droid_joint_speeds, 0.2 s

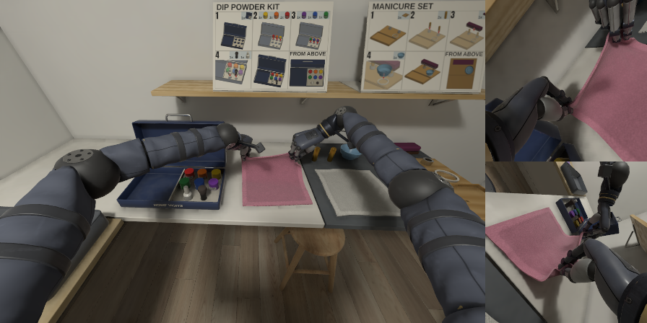R joints 81 32 -61 39 110 -88 -101, 686 -263 97, 29 14 -95, -19 98 8, 0, tips 13 41 125, 23 48 124, 7 52 127, -10 43 56, -22 42 51. L joints 94 10 -97 68 59 -46 44, 709 -56 98, 24 -3 -97, -85 47 -23, 0, tips 15 -40 125, 24 -49 125, 6 -51 126, -10 -43 56, -22 -42 51. Torso joints 570. Base. Head -4 36. Camera 138 -6 496, 80 -6 -59, -7 -100 0

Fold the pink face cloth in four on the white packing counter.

[0.05, -0.06, 0.00, -0.17, 0.07, -0.29, 0.11, 1.00, 0.000, 0.000, 0.000, 0.000, 0.000, 0.000, 0.000, 0.000, 0.000, 0.000, 0.000, 0.000, 0.000, 0.000, 0.000, 0.00, 0.09, 0.11, 0.11, 0.29, -0.12, -0.03, 1.00, 0.000, 0.000, 0.000, 0.000, 0.000, 0.000, 0.000, 0.000, 0.000, 0.000, 0.000, 0.000, 0.000, 0.000, 0.000, 0.000, 0.000, 0.000, 0.00, 0.00, 0.00]
